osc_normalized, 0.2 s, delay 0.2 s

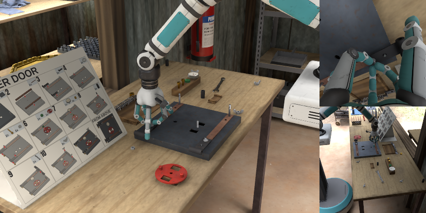R 640 146 46, 0 0 -100, 99 11 0, 8, tips 0 -12 133, 102 -34 138, 7 10 133, -7 10 133, -103 -34 137. Base. Camera -25 1143 704, 48 -76 -44, -85 -52 -3

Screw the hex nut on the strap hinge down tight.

[0.000, 0.000, 0.000, 0.000, 0.001, -0.622, 1.00, 0.000, 0.000, 0.000, 0.007, 0.000, -0.007, 0.000, 0.000, 0.000, 0.000, 0.000, 0.000, 0.004, 0.006, 0.005, 0.000, 0.000, 0.000]
